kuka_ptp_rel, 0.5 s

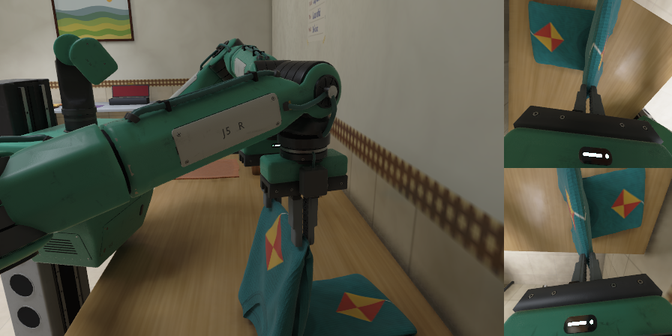R joints 120 49 -99 93 110 -102 -70, 590 -298 244, 1 1 -100, 91 42 1, 7. L joints 129 -7 -108 71 134 -85 5, 529 -161 243, -1 0 -100, -91 -42 0, 7. Torso joints 473. Base. Camera 612 -793 497, -18 94 -29, 98 18 -2

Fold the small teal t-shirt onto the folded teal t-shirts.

R: PTP_REL {A1 -3.22, A2 -3.40, A3 -1.63, A4 -3.29, A5 -1.78, A6 3.89, A7 -0.88}
R: GRIP(6.6)
L: PTP_REL {A1 -2.85, A2 1.10, A3 -3.08, A4 -0.01, A5 -1.68, A6 2.57, A7 -2.53}
L: GRIP(6.5)
